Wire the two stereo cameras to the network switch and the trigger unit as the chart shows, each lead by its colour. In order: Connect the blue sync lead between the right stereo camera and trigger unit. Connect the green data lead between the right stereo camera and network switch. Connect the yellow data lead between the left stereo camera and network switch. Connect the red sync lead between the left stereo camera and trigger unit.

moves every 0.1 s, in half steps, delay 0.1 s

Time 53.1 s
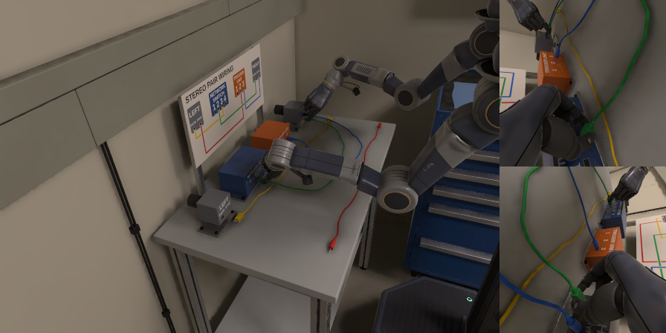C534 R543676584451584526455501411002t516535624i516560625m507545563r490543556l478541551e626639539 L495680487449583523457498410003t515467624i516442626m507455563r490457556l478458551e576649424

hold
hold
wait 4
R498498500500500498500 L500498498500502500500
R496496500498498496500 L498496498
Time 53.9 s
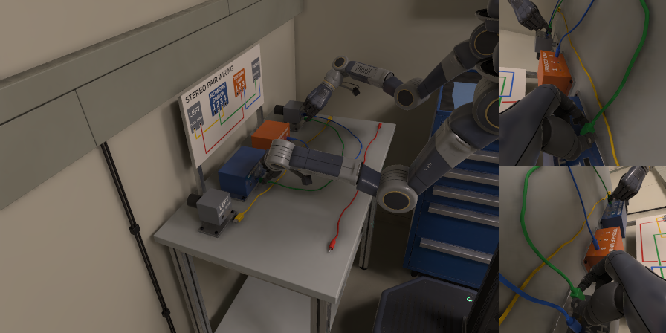C534 R543676584451584526455501411002t516535624i516560625m507545563r490543556l478541551e626639539 L495680487449583523457498410003t515467624i516442626m507455563r489457556l478458551e575649424

R494496501 L496498500500502498500
R494498501 L494498501
R494498501 L492498503
R494498503t500515494i502485495 L492498501
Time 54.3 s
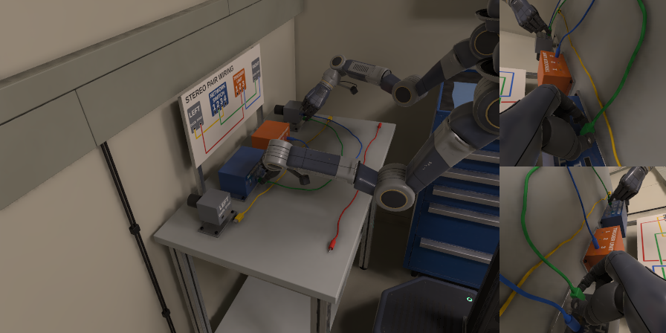C534 R542676585453585525456501410002t516535624i516559625m507545563r490543556l478541551e624636540 L493679487450583523456499410003t515467624i516442626m507455563r489457556l478458551e573647424

R494498503t501519493i503482493 L492498499t501483494i503517493
Rt501521492i504479492 Lt502480493i504520492
Rt501523490i504476489 Lt502477491i504523490
Rt500526488i502473487 L496500500t502475489i503525488
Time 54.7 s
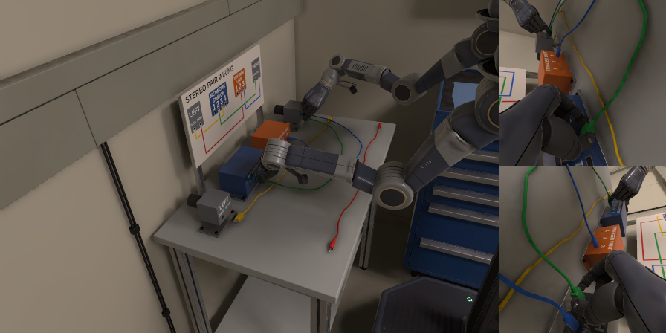C534 R541676585453585525456501410002t518535624i521559626m507545563r490543556l478541551e623635541 L493679487450583524456499410003t517467624i519442626m507455563r489457556l478458551e573647425

Rt500529486i501471485 Lt501472488i501528486
Lt502471487i503529485
hold
Rt502528487
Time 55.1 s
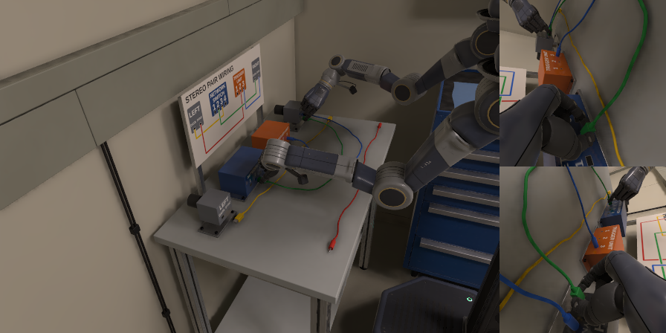C534 R541676585453585524456501410001t516536624i516559625m507545563r490543556l478541551e623636541 L493679487450583524456499410002t516466624i517443625m507455563r489457556l478458551e573647425

hold
R498498500
R496498502
hold
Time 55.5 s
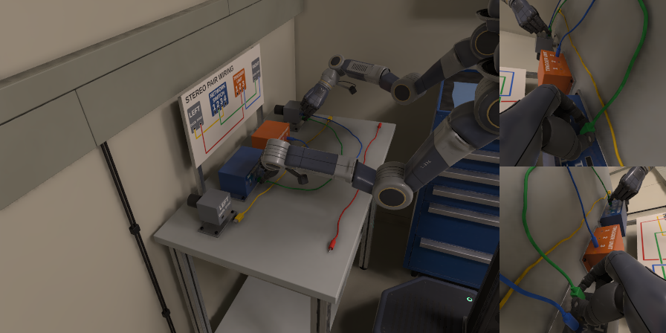C534 R541676585453585524456501410001t516536624i516559625m507545563r490543556l478541551e623635541 L493679488450584524456499410002t516466624i516443625m507455563r489457556l478458551e573647425

R496498502
hold
hold
R494498503 L490498501
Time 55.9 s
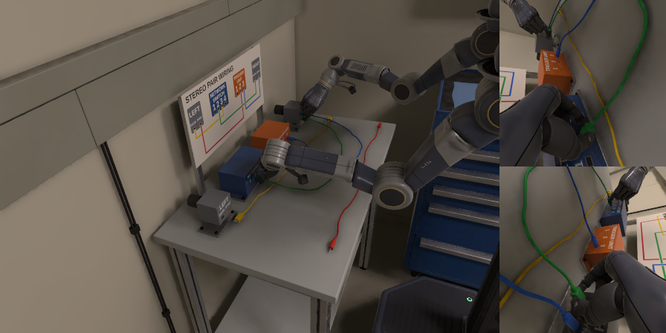C534 R541676585453585524456501410001t517536624i516559625m507545563r490543556l478541551e623635541 L493679488450583524455499410002t516466624i516443625m507455563r489457556l478458551e573647425

R491498505 L486498503
R489496507 L484498502
R485496509 L482498502500498502500
R483498510 L480498502
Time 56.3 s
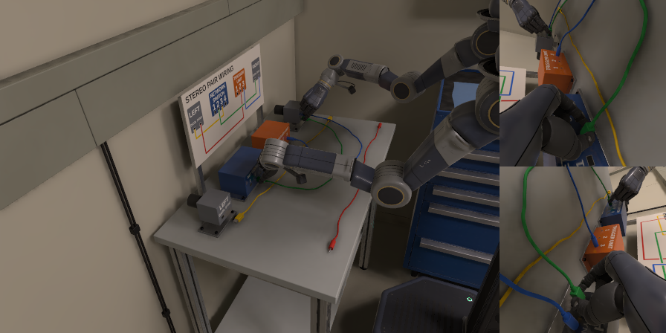C534 R540676585453585524456501410001t518536624i516559625m507545563r490543556l478541551e622633542 L492679488451584523455499411002t517466624i516442625m507455563r489457556l478458551e571645426

R483498512 L478498504
R481498514t499528487l501501500 L476498504
R481498512 L476500504t500472487
Rt501528487
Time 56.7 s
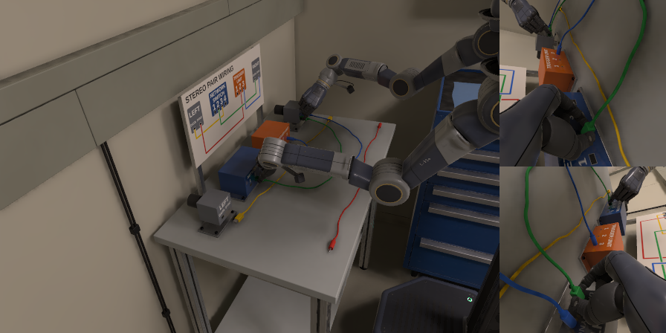C534 R539676586453585523456501410001t518536623i516559625m507545563r490543556l478542551e620631544 L491679489451584523455499411002t518466624i516443625m507455563r489457556l478458551e569644426

hold
hold
R495498506t500515495i503484494 L492498497t500485495i503516494
R502498500t499500500i500500501 L501498492t500500501i500501500
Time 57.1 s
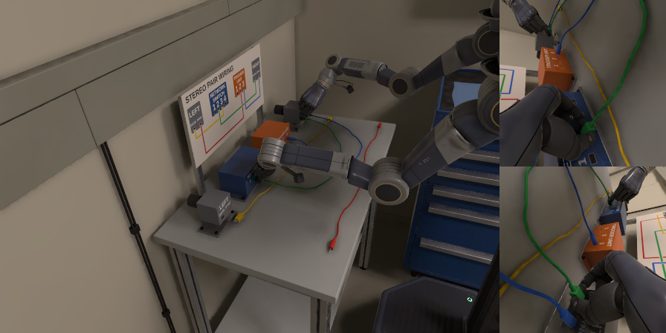C534 R539676586453585524456501410001t518536624i516559625m507545563r490543556l478542551e621632543 L491679489451584523455498411002t517466624i516442625m507455563r489457556l478458551e570645426

R502498500t500498500i500501500 L501500492t501502500i500499500
R504496498t500497500i499502500 L503496492t501503500i499498500
R515478491t500497500i500502499 L513480489t500504499i499498499
R527460486502504500500 L524464484500496500500t500503500
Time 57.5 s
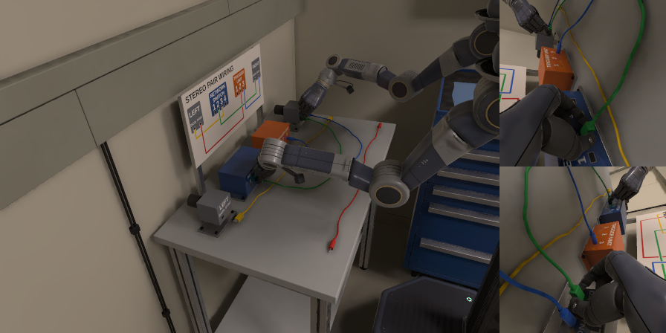C534 R539676586453585524456501410006t518533624i515563626m507545563r490543556l478542551e623635542 L491679488450583523456498410006t518468624i516438626m507455563r489457556l478458551e572646425

R539454490502518500500 L530458475500480498500t500501500i500500499
R545458494500536500500t498498500i499500500m500498503r500498503l500498502 L529462469501460494500t499500500i500498500m500500502r500502503l501502502
R542478504502552500500m500499503r500499503l500499503 L521480468503444490500m500501507r501503504l500501502
R537500515504564502500t498498501m499499507r500498507l501498505 L509498469503436488500t498500500m500500505r500502507l501502505
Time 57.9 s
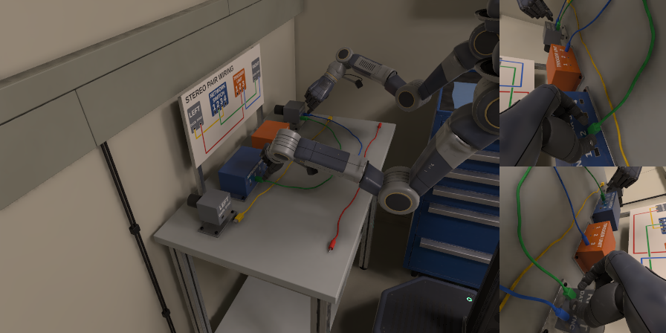C534 R548666586458584535439502421007t517531624i515564625m507544565r490542558l478541552e630645534 L497670482448585512476500403009t517470624i516437625m507456564r490458558l478459552e581652422

R532508519502568502500t498498501m499500504r500500504l500499503 L501508470501434488500m499500503l500500504
R530508519502568502500r500500504 L499508472501434488500t499500501m499500502r500500504l500501503
R530510521504568500500m500500502r500500502l500500502 L499508472501434490500l500500502
R530512521504568500500i500501500 L499510470501434490500m500500502r500500502
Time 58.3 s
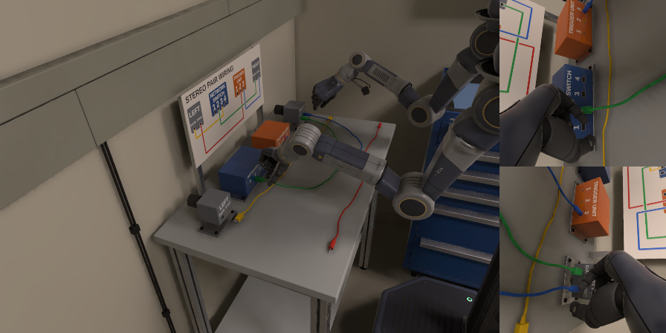C534 R557669592484583554405502468010t515529625i515564626m506543569r490541564l478540556e636653522 L497673474458590486533501406009t515470624i516436625m506456570r490460564l478461557e588654422

R528516519504568502500i500501500m500500502r500500502 L499510468503434490500m500500502l501500502
R526520519504568502500i500500499m500500502r500500502l500500502 L499508470503434490500m500500502
R524524518504566500500i500499500m500500502r500499501 L499508470501434488500m500500502
R520524518504562500500m500500502r500499501 L499508472501440490500m500500502e495488530
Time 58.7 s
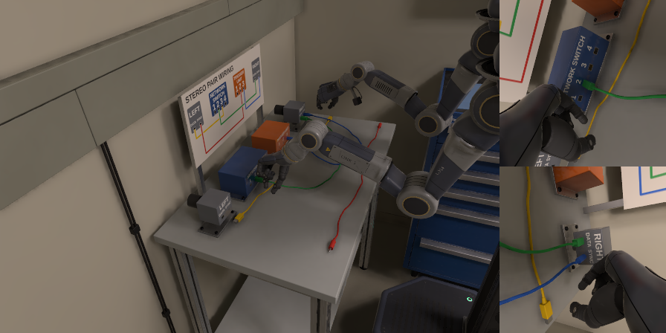C534 R564672596509582557401501513010t515529625i515564625m506543572r490541566l478540558e637655515 L497675467474592472570499429009t515470625i516436625m506456572r490460566l479461559e589654425

R515520511504548500500m500500502l501499501 L498508478501454492500m500500502
R511512507502532500500 L499504484500468496500m500500502
R508506503502518500500 L501500490500482498500
hold
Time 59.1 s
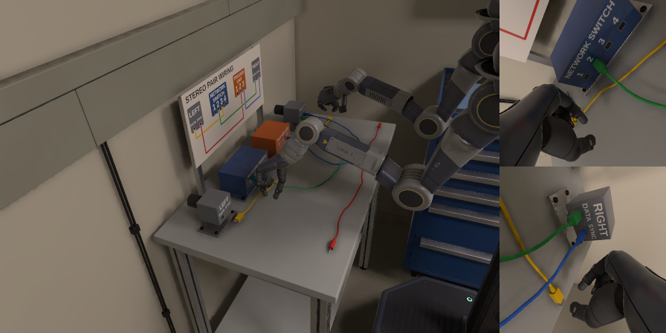C534 R567676599526581553410500544010t515529625i515564626m506543574r490540566l479539560e635655514 L497676463488594467589495455009t515470625i516436625m506457574r490460566l479461559e588652429

R500500498500500498500
hold
hold
Lt499504500i499496500
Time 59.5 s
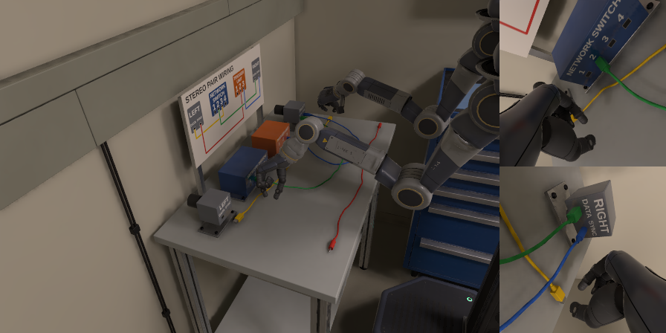C534 R567677599527581553411500545010t515529625i515564626m506543574r490540566l479539560e635655514 L497676463489594467589495455009t515470625i516436625m506457574r490460566l479461559e588652429

Lt499513500i499488500
Lt500520500i500480500
L502500498t500525500i500475500
Lt500521500i500479500
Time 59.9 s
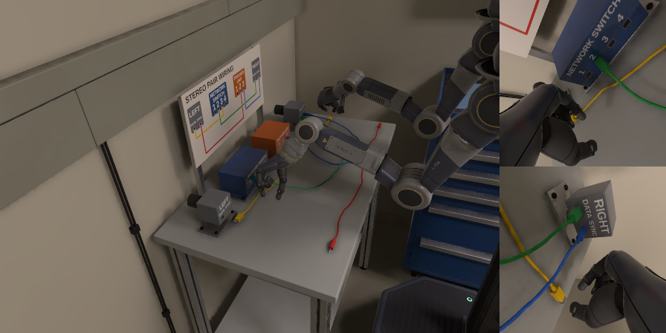C534 R567677599527581553411500545010t515529625i515564626m506543574r490540566l479539560e635655514 L497676463489594467589495455038t515489625i515416626m506456574r490460566l479461559e588652429

hold
R502498498
hold
hold
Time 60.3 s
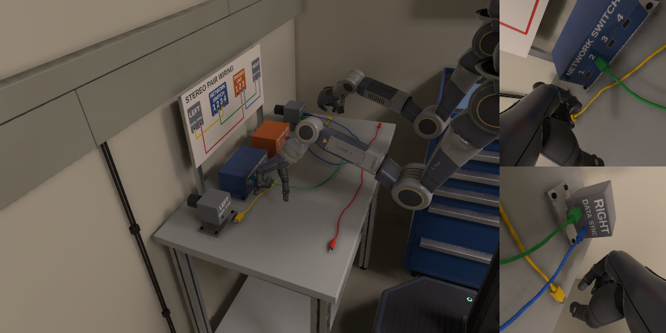C534 R567677599527581553411500545010t515529625i515564626m506543574r490540566l479539560e635655514 L497676463489594467589495455057t515502625i515404626m506456574r490460566l479461559e588652429

hold
L482508498
L464520499500502500500
L462530498
L470532499
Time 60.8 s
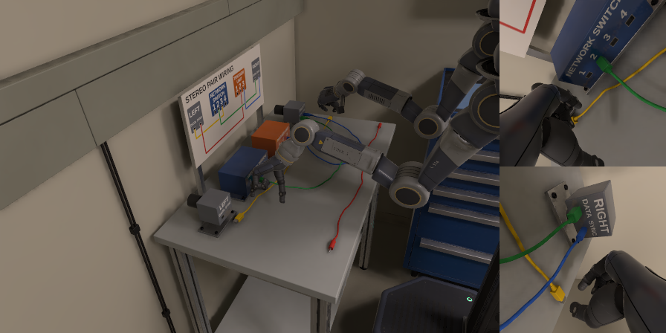C534 R567677599527581553411500545010t515529625i515564626m506543574r490540566l479539560e635655514 L492680463489594467589494455057t515502625i515404626m506456574r490460566l479461559e585651430

L484532499502500500500
L498528498
L519514490497500494500
L534496483493500487500
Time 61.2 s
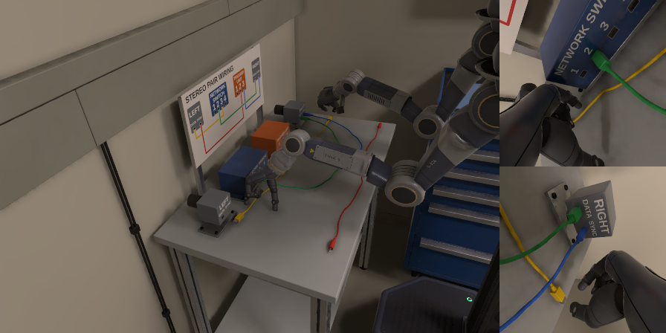C534 R567677599527581553411500545010t515529625i515564626m506543574r490540566l479539560e635655514 L489686463490594467589494455058t515502625i515403625m506456574r490460566l479461559e584651430

L544494478493500485500i501502500
L549496474493500487500
L549498472
L549498472i501503501
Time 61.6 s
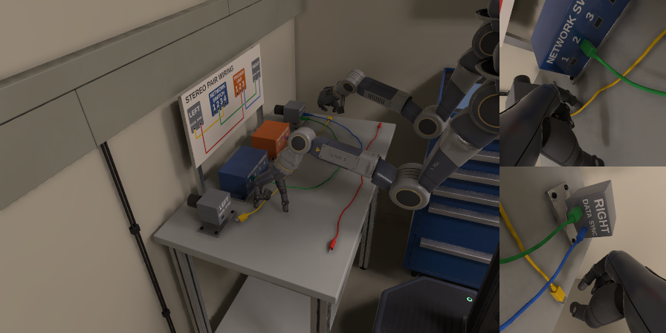C534 R567677599527581553411500545010t515529625i515564626m506543574r490540566l479539560e635655514 L499685458498593463588484455058t515502625i515403625m506456574r490460566l479461559e589653427

L542488476
L528474481498502500500
L491468485495508510500i500499500
L457472486490514519500
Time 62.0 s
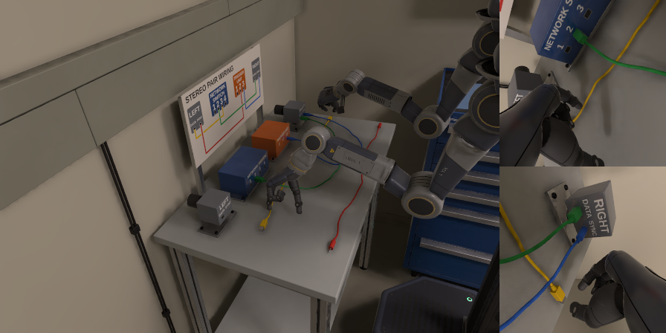C534 R567677599527581553411500545010t515529625i515564626m506543574r490540566l479539560e635655514 L506681453496592462587484454056t515502625i516406626m506456574r490460566l479461559e593655423

L435480484485520527500
L429488483485522531500
L439494484487518527500
L455496488492514521500
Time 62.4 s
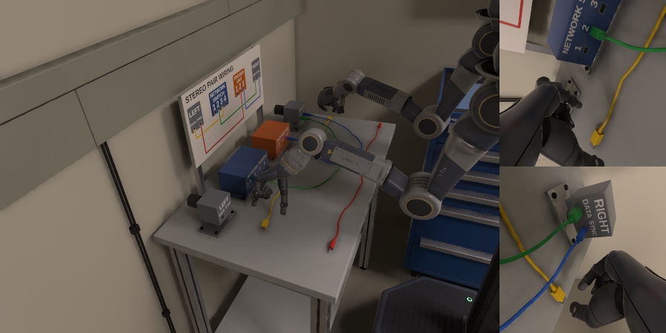C534 R567677599527581553411500545010t515529625i515564626m506543574r490540566l479539560e635655514 L491677450473585455582496443057t515502625i515404626m506456574r490460566l479461559e590655422

L477496492495510514500
hold
hold
hold
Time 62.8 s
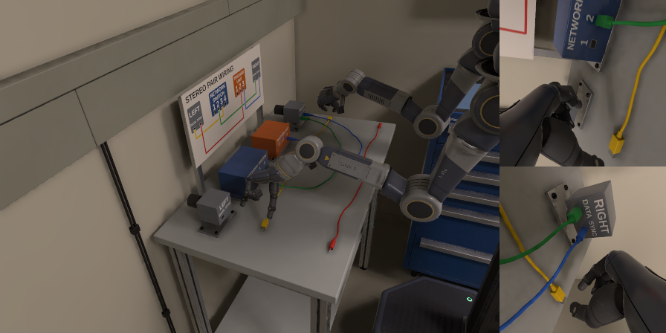C534 R567677599527581553411500545010t515529625i515564626m506543574r490540566l479539560e635655514 L486677448464581454578500438057t515502625i515404626m506456574r490460566l479461559e591655421

R502504498t500497500i500503500 L504502496502494500500t500498500i499503500
R502512498 L507502495502486500500t500490500i499511500
R500520500500502502500 L509504495500484500500
R500526500 L511502495500486500500t500491499i500510499
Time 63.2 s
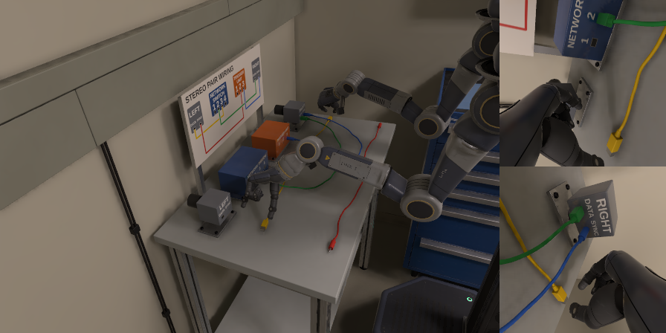C534 R567678599527581553411500545013t515527625i515566626m506543574r490540566l479539560e635655514 L487677448467581452582500443048t515497625i515411626m506456574r490460566l479461559e591655422

R502526498 L511502493500486500500t500491500i500510500
R502522498 L511504493500484500500t500490500i500511500
R502516498500500500500 L511504493500484500500t500490500i500512500
R502514498 L509504493500484500500t500491500i500506500
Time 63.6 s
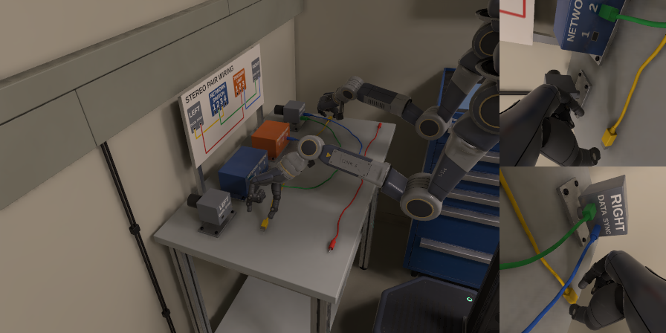C534 R567684599527581552411500546014t515526625i515567626m506543574r490540566l479539560e636655513 L489678447472581448588500453030t515485625i515424626m506457574r490460566l479461559e591655423

R502514498 L511510493500484500500t500491500i500506500
R500510498 L511514493500484500500t501499499i501505499
R500504498 L509520495500488500500t501489497i502516496m500500498r500500498l500500499
R502502498 L504524496500492500500t500498500i500502500m500499500r500500501l500500501
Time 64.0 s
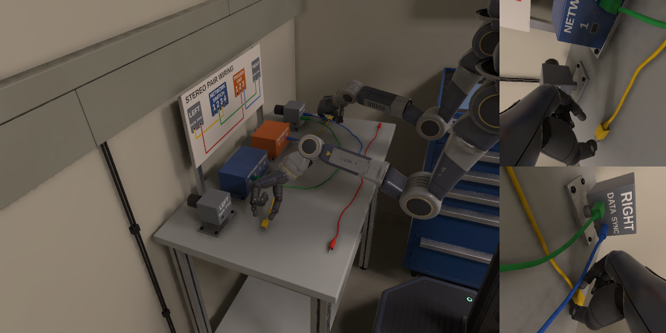C534 R567687599527581552411500546014t514526625i515566625m506543574r490540566l479539560e637655513 L491681445479581445593500464018t515477624i515432625m506457574r490460566l479461559e591655423

Ri500501500 L502528498t501488498i501509498m500500498r500500499l500500499
Rt501501499 L502526500t500502501i499494502m500500501r500500501l500500501
L502516498
Lt499505501
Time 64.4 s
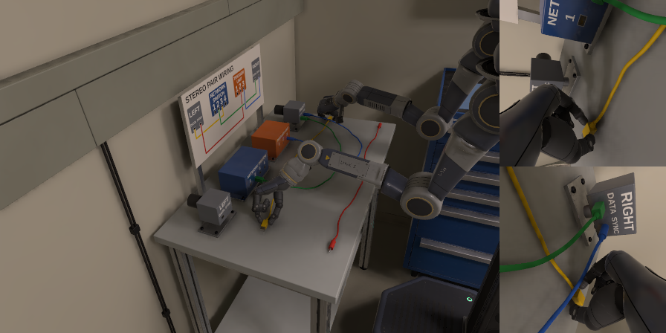C534 R567687599527581552411500546014t515526624i515567625m506543574r490540566l479539560e637655513 L492687445480581445594500466008t515470623i516438624m506457573r490460565l478461559e592655423

Ri500502500 Lt500503501i499496501
Li499496501
Rt500502500i500497500 Lt500497501i500502501
Rt500503500 Lt500495500i500505500
Ri500496500 Lt501494500i501507500
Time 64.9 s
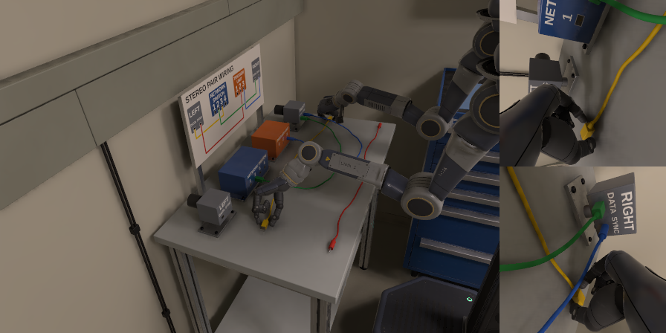C534 R567687599527581552411500546012t515528624i515567625m506543574r490540566l479539560e637655513 L492687445480581445594500466013t514473625i515434626m506456574r490460566l478461559e592655423

R502500498t500503501i500495500 Lt501494499i501508499
Rt500503501i500494500 Lt500495500i501508499
Rt500503500i501494500 Lt500496500i501508499
Rt500505500i501493500 Lt500499500i501504499
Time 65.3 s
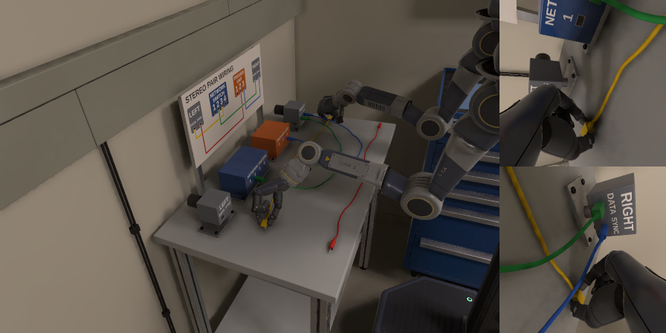C534 R567686599527581552411500546007t515531625i515562626m506543574r490540566l479539560e637655513 L492687445480581445594501466004t515467625i515439626m506456574r490460566l478461559e592655423

Rt500505500i501493500 Lt501495498i501508497m500500499r500500499l501500499
Rt500501500i501495499 Lt501491497i502512496m500500497r500500497l501500497
Rt501504498i501493497r500500499l500500499 Lt501489496i502512496
R502498500t501509497i502489496m500500497r500500497l500500498 L502500498t501488496i502512496m500500497r500500497
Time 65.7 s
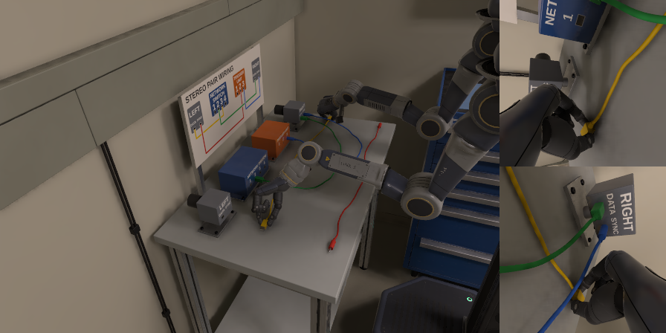C534 R567686599527581552411500546004t515532625i515559627m506543574r490540566l479539560e637655513 L492687445480581445594501466003t515467624i516441626m506456572r490460564l479461558e592655423

R502478500t501513496i502488496l501500497 L502488498m500500497r500500497l501500498
R499454494t501511497i501491497m500500497r500500497 L502472498m500500497l501499498
R479442462498496496500t501507498i501494498m500500497r500500497l501500497 L498454496502510500500t501493498i501509497m500500497r500500497l500500498
R461448428495492491500t501506498i501495498m500500497r500500497 L497448494500522500500t501496499i501506498m500500497r500500497l500500498
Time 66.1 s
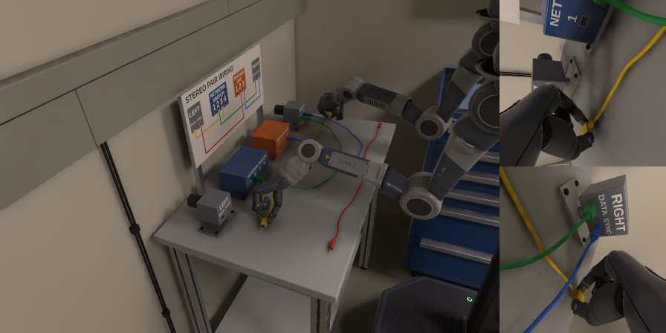C534 R566680597527581552411500546003t515533624i516558626m506543571r490540563l480539557e635655513 L492683445480581445594500465002t515466624i516441626m506456569r490460561l479460555e592655423

R447458405493492489500t501507498i501494498m500500497r500500497 L493456489500536500500m500500497r500499498l500499498
R438470392493490487500t501505499i501495499m500500497r500501498l500501499 L489468489500546500500l500499499
R436478388493488487500t501507498i501493498l500501499 L485478487500550500500t501493498i501507498r500498500
R436480388493484489500t501508498i501492498m500501498r499501499l500501499 L485480487500550500500t501492498i501508498r500499499
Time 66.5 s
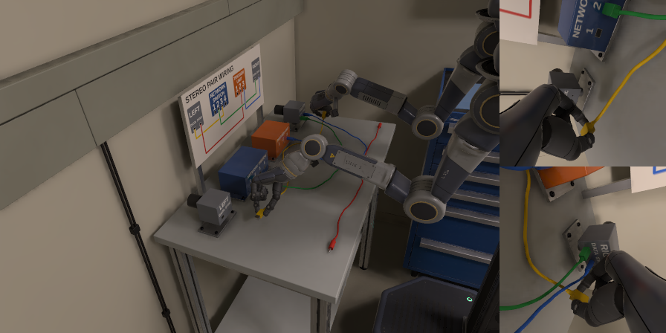C534 R554672576530581550408510538003t515533624i516559626m506544567r491540560l479539554e628653511 L489674444465581453580500440004t515467624i516441625m507456566r490459559l479459553e593657419

R438482388493476493500t501506498i501495498r499501499l500501499 L487480487500550500500t501490498i501509498m500499499r500499499l500499499
R440484388494468495500 L487480487500552500500t501489497i502510497m500499498r500499498
R440486388496460500500m500500501 L487480487502552500500t501489497i502512496l500499498
R442490388496452502500t500502500i500497499 L485482489502552500500t501489496m500500498r499499498
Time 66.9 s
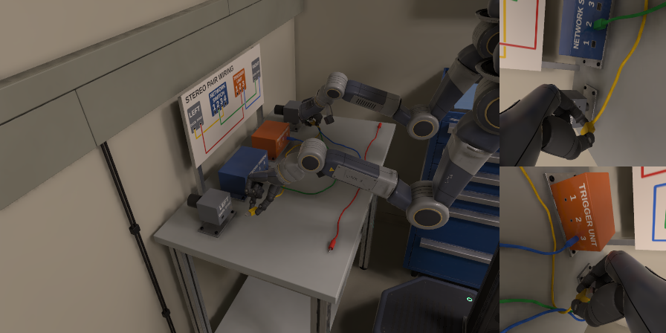C534 R538669548521582553402516514000t516538623i517554624m507545566r490541559l479541553e623651508 L484669441448581473546500411003t515466624i516441626m507455564r490458557l478458552e589656415

R444492390495442506500t500501500i500497499 L485484489500552500500e458486500
R446496392495436510500t499499502i499500502m500499508r500499507l500498506 L483482488500552502500
R450500395495432512500t499500502 L483484490500552502500
R449500399497432512500t499501501i500499501 L481490488500550500500
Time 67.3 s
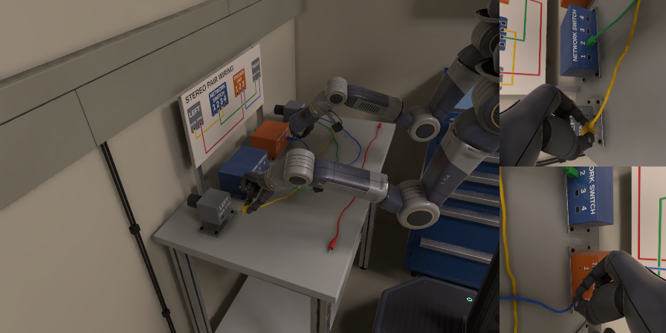C534 R525668526495583555405512473000t515537624i516554625m507543571r490540563l479539556e623651506 L480666440442581493513500401003t515467624i516442626m507455563r489457556l478458551e579652414

R447498405497432512500t500505500i501496499 L479494488500550500500
R451498421495442510500t500503499 L479496490500544500500
R474498459497468506500t501506498i501494498m500500499r500500499l501500499 L488496495500524500500
Rt501510496i501489496m500500497r500500497l501500497 Lt500492498i501508497
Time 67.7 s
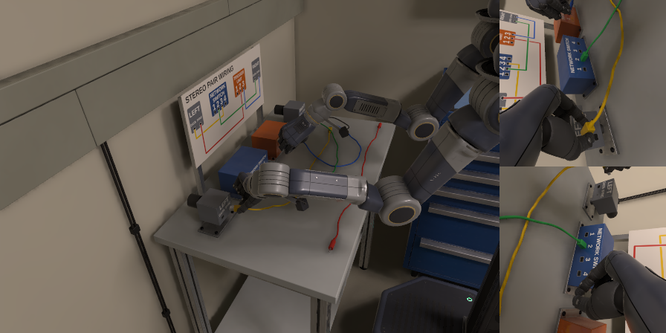C534 R513668506466583544426506433000t515540624i517552625m507543574r490540566l478539559e620649506 L475665438443581513479501402003t515467624i516442626m507455563r489457556l478458551e567646411

Rt500504499i500495499 Lt500495499i501505498m500500501r500500501l501501501
R504498500500500500500m500500497r500500497l501500497 Lm500500502r500501502l501501502
Rm500500497r500501497l500501498 L502498500500500500500m500501503
Rt501505499m500500497r500501498 Lr500501502
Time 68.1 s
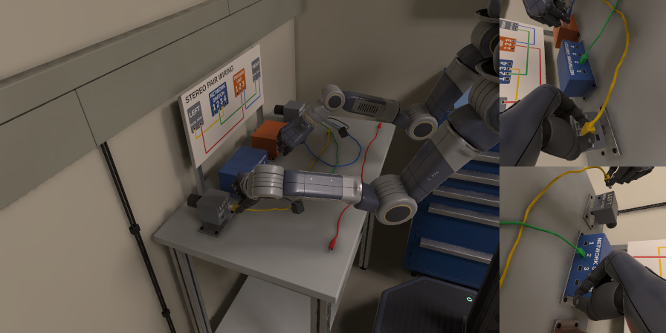C534 R513667506465583544427506432000t515539624i517551625m507544571r490540562l479539556e620649506 L476665438443581513478500402004t515467624i516441626m507455564r490458558l479459552e567646411

Ri501496499l500501499
hold
R506498501500504502500t501504498i501498499 L505500490500496500500t501491497i501510497
R508500501500510502500t500497499i499505500m500500502r500500502l500500502 L505504470500490500500t501490497i501511497m500499499r500499499
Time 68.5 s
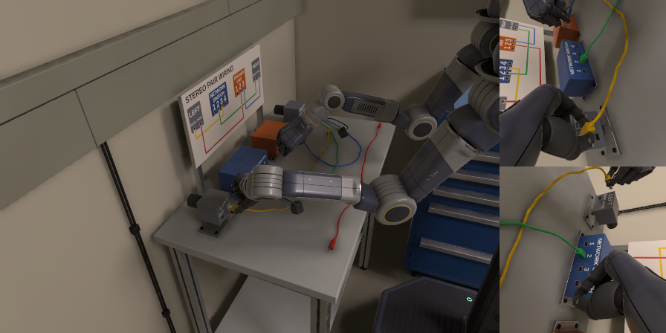C534 R513668506466583544427505432000t515540625i517551625m507544568r490541561l479540555e620649506 L475665438443581513478501402003t515467624i516441626m507456566r490459559l479459553e568646411

R510502499500516500500t500489500i498514501m500500505r500499503 L501510446500482500500t501490497i502511497m500499498r500499498l500500499
R512504497502524502500t500486500i498518501m500500506r500498503 L499514426500474500500l500499498
R516508496502532502500i499512500m500500503r500499503l500500502 L498514415500468502500m500500498r500499498
R518508496502538502500m500500501 L494512413500468502500
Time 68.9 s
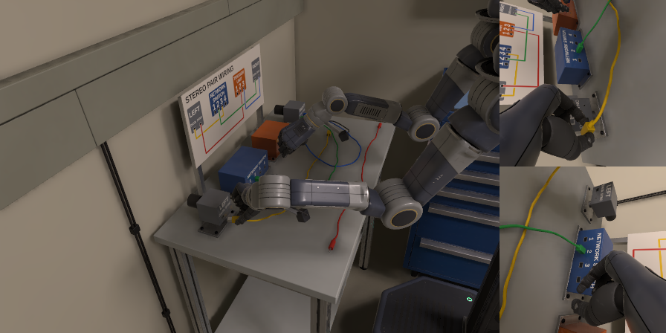C534 R516669505473582550415505447013t515527624i515567626m507543574r490539564l478540557e622651503 L475669421441581502498501400003t515466624i516441626m507455564r490458557l478458551e572649408

R520508498502542502500l500500502 L490512415498470500500
R520510496500542502500r500501501 L486508418498470500500
R520510496500544502500 L481506422500470500500
R520510498502544502500t500501500l501499501 L477502424500470500500
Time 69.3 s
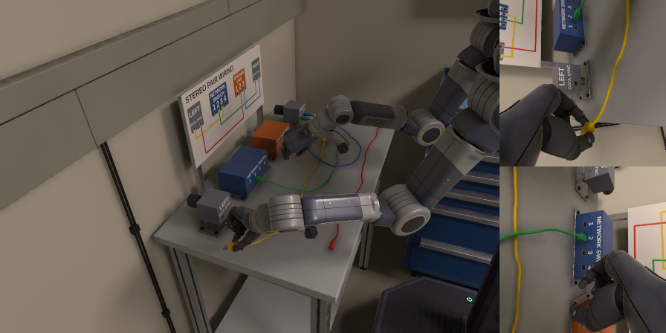C534 R520671505490582557403504478015t515525624i515567626m507543574r490540566l478540559e622651499 L471671402442581488521501402003t515466624i516441626m507455563r490457556l478458551e572650405

R520508498502544502500 L475500423498470500500
R520508498502544502500 L473498423500470502500
R520508498502542502500 L473500423500472502500t501489497i501512496
R520510498502542502500 L475502423498472500500
